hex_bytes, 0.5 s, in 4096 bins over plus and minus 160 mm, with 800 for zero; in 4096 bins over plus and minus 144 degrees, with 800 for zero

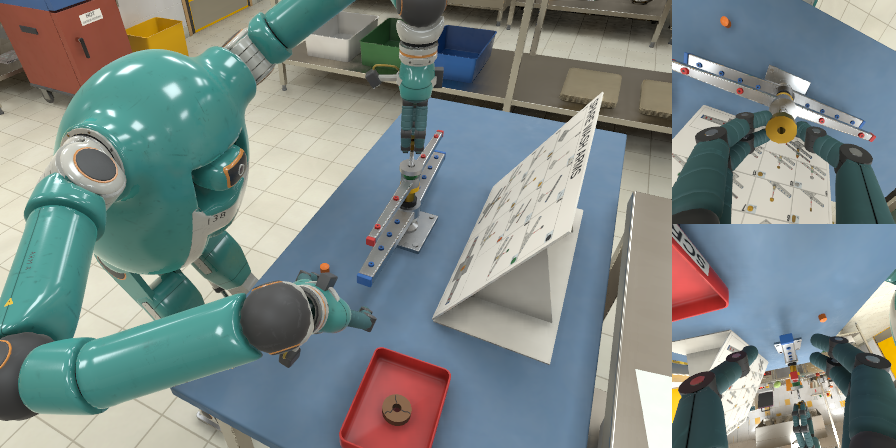R -13 551 459, 27 70 66, -85 -15 50, 58, tips 0 -38 146, 12 37 146, -12 37 147. L 121 447 741, 1 100 0, 15 0 99, 24, tips 0 20 145, 12 -21 146, -12 -21 146. Base. Camera 663, -2 66 76, 100 4 0

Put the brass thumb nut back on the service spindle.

8008008008008008008AF80080080080080080080080080080080A8A1800800800ED9800800800800800800800800800800800800
